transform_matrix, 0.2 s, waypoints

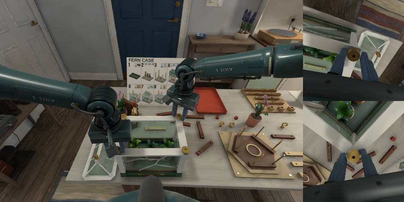R 502 -114 205, -1 0 -100, 59 81 -1, 30. L 353 116 206, -1 1 -100, -8 100 1, 30. Base. Head 0 42. Camera 113 0 635, 74 0 -67, 0 -100 0
right matrix: -0.809 0.588 -0.014 0.502 0.588 0.809 -0.004 -0.114 0.009 -0.011 -1.000 0.205; gripper: 0.030
left matrix: -0.997 -0.075 -0.010 0.353 -0.075 0.997 0.014 0.116 0.009 0.015 -1.000 0.206; gripper: 0.030
base: 0.000 0.000 0.000
head: 0.000 0.732

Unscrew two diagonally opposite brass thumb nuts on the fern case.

right matrix: -0.446 0.895 -0.008 0.502 0.895 0.446 -0.008 -0.113 -0.003 -0.010 -1.000 0.205
left matrix: -0.919 0.394 -0.011 0.352 0.394 0.919 0.019 0.117 0.017 0.013 -1.000 0.205
head: 0.001 0.732
